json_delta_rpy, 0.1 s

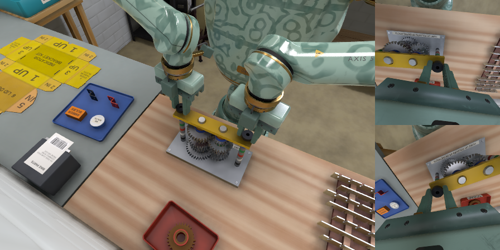R 405 -92 179, 1 1 -100, 15 99 1, 27. L 404 94 179, 0 0 -100, 14 99 0, 27. Base. Camera 726 120 625, -50 -30 -81, -49 87 -2

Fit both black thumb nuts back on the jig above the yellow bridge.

{"right": {"position": {"x": 0.1, "y": 0.0, "z": 0.0}, "rotation": {"roll": -0.1, "pitch": 0.4, "yaw": -11.4}, "grip": 0.16}, "left": {"position": {"x": 0.2, "y": -0.8, "z": -0.1}, "rotation": {"roll": 0.0, "pitch": 0.0, "yaw": -11.4}, "grip": 0.00}}
